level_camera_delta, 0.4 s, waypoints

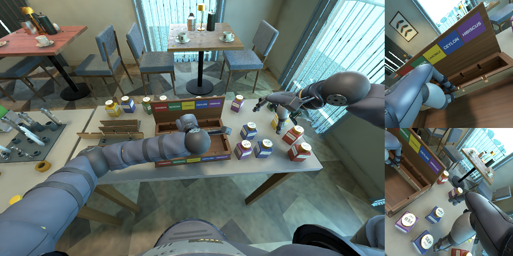R 267 379 349, 0 100 0, -37 0 93, 96, tips 15 -11 123, 23 106 124, 6 106 125, -10 40 66, -21 39 59. L -8 484 384, -5 95 31, 26 32 -91, 2, tips 15 -35 124, 23 -51 126, 6 -54 125, -10 -41 61, -21 -40 55. Base. Head -5 51. Camera 552, 0 77 63, 100 0 0

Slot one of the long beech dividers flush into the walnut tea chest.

R500500500t500499500i499500500m500500500r500500500l500500500 L500502505476500497498t501495499i500499500m500502499r500500500l500500500 B500500500 E501499
